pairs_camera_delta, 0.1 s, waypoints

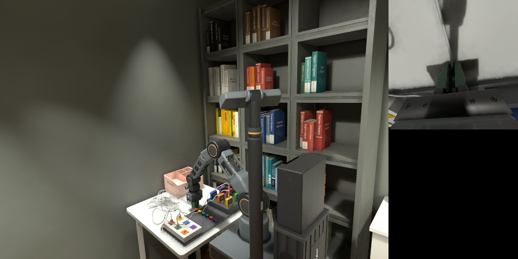R 7 497 1437, 6 98 19, 74 -17 65, 11. Base. Camera 762, -6 -98 -18

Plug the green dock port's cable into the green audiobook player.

position x=+0 y=+2 z=+1 rotation rx=+0.1 ry=+0.0 rz=+0.0 grip=-2 | base forward=+0 left=+0 turn_left=+0.0
